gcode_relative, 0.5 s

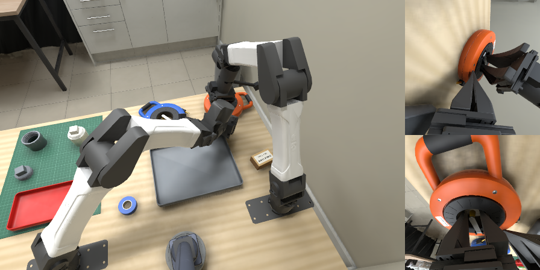R 489 -271 18, 11 21 -97, -99 0 -12, 25. L 427 -213 40, 64 -56 -52, 39 -36 85, 0. Camera -89 -19 637, 58 -16 -80, -26 -97 0

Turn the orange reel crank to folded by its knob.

T1 G91 G1 X-0.7 Y0.2 Z12.6 A0.1 B0.8 C0.3 S40.4
